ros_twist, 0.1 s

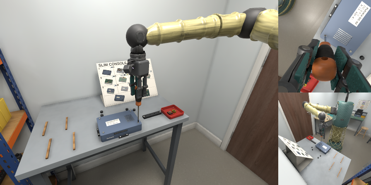R 660 -293 218, -2 -2 -100, 98 -20 -1, 30. Base. Camera 329 110 472, 57 -70 -44, -77 -63 1

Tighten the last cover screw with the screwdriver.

twist: {linear: {x: -0.012, y: 0.006, z: 0.000}, angular: {x: -0.05, y: -0.06, z: -1.93}}
gripper: {position: 0.022}
cmd_vel: {linear: {x: 0.000, y: 0.000}, angular: {z: 0.00}}
